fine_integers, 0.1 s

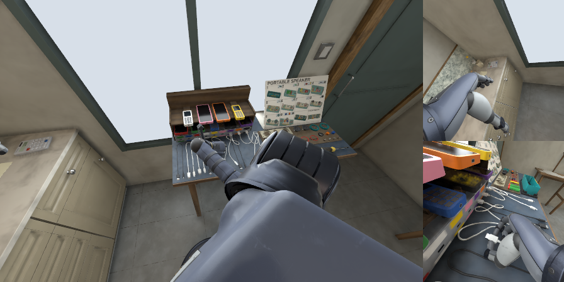R 391 -505 -5, 27 -33 -90, -72 -70 4, 7, tips 22 31 106, 18 61 107, 6 45 63, -10 43 56, -22 42 50. L 608 61 454, 0 0 -100, -100 0 0, 96, tips 15 12 123, 21 -106 124, 4 -106 125, -13 -107 122, -28 -104 102. Base. Head -53 50. Camera 97 -61 691, 39 -51 -76, -79 -61 0
39129,-50542,-500,26566,-11079,5743,727,2168,3094,10589,1844,6103,10727,613,4539,6250,-1003,4292,5551,-2232,4159,5036,60755,6056,45419,22214,-22209,3,9600,1505,1197,12309,2111,-10564,12424,399,-10618,12530,-1255,-10692,12154,-2815,-10436,10223,0,0,0,-9172,8679

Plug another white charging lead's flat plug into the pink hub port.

39105,-50476,-806,26598,-11085,5692,575,1867,3295,10688,1788,6003,10828,614,4440,6846,-1008,4150,6093,-2166,4009,5482,60805,5992,45392,22215,-22209,-6,9600,1504,1196,12309,2111,-10564,12424,399,-10617,12530,-1256,-10692,12154,-2816,-10435,10223,-19,-4,1,-9168,8679
